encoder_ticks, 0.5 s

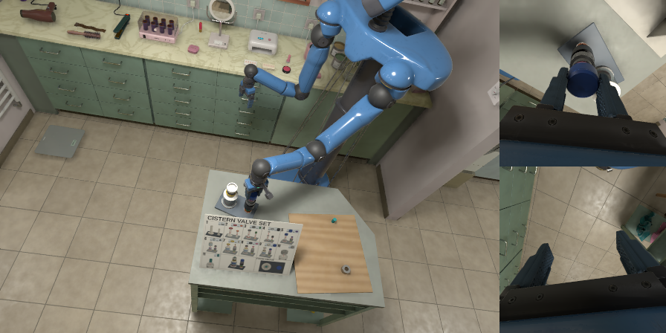R joints 34 -6 118 0 -112 -34, 335 -390 935, 0 0 -100, 0 100 0, 94. L joints 1 42 67 0 -110 -98, 661 226 1037, 0 0 -100, 99 -12 0, 43. Torso joints 772. Base. Camera 1170 714 2287, -38 -41 -83, -86 49 15
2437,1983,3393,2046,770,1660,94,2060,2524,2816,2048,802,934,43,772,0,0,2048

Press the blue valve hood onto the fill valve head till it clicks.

2437,1983,3393,2046,770,1660,94,2060,2515,2794,2048,832,934,34,772,0,0,2048
